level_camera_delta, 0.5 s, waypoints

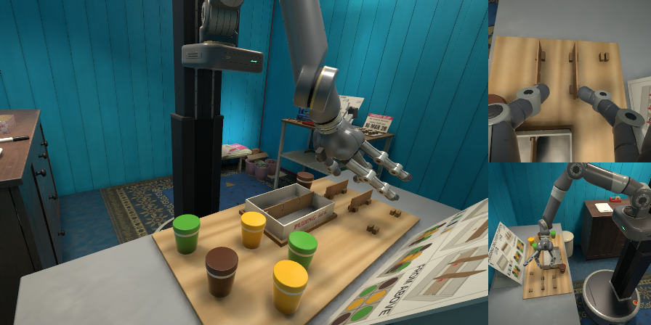R 302 220 570, 56 77 30, 56 -9 -82, 39, tips 0 -40 176, 30 125 157, 0 22 178, -30 125 157. Base. Camera 341, 3 34 94, 100 -8 0

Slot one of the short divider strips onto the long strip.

R534521511507500490479t500513499i500499501m500493499r500499501 B501500500
